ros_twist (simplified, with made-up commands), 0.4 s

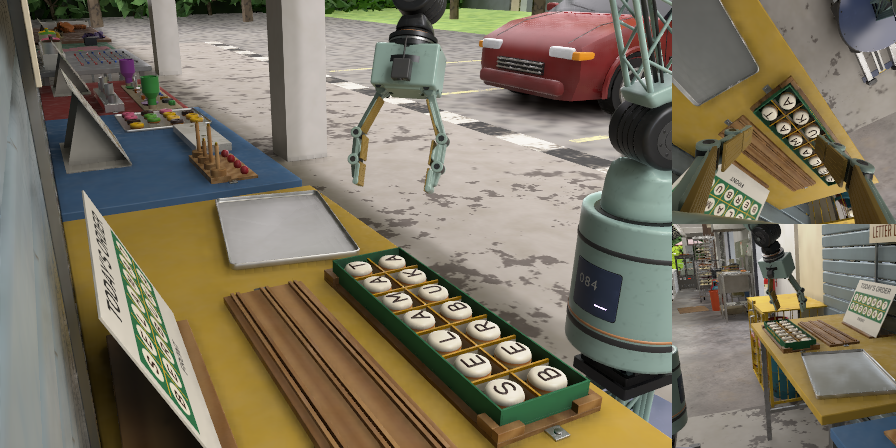R 641 -42 192, 30 29 -91, -70 71 0, 120. Camera 1198 912 532, -39 -85 -36, -91 42 -1

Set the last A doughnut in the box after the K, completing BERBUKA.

finished: true
